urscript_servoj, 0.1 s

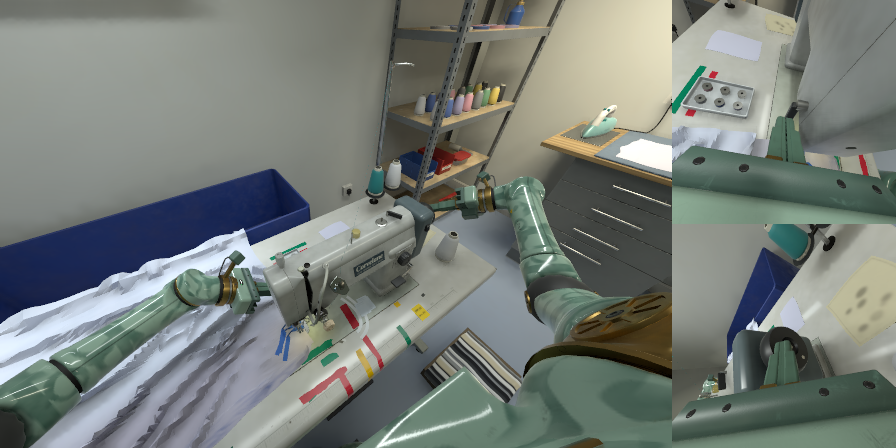R joints 19 45 31 63 116 -101 13, 481 -571 231, 71 49 -51, -2 -71 -71, 0. L joints 61 15 -84 61 -73 46 97, 509 -65 120, 1 -82 -58, -100 -5 5, 0. Torso joints 389. Base. Head -28 42. Camera 124 -42 673, 66 -35 -67, -47 -88 0
servoj([0.3301, 0.7769, 0.5457, 1.1002, 2.0218, -1.7597, 0.2258]) # right
rq_move(255) # right
servoj([1.0700, 0.2583, -1.4690, 1.0641, -1.2819, 0.8064, 1.6896]) # left
rq_move(255) # left
set_torso([0.389])
set_base([0.000, 0.000, 0.0000])
set_head([-0.4868, 0.7315])

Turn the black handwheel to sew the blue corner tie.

servoj([0.3518, 0.7344, 0.5347, 0.9892, 1.9962, -1.7497, 0.1050]) # right
servoj([1.0686, 0.2553, -1.4654, 1.0528, -1.2778, 0.8137, 1.6781]) # left
rq_move(243) # left
set_base([0.000, 0.000, -0.0004])
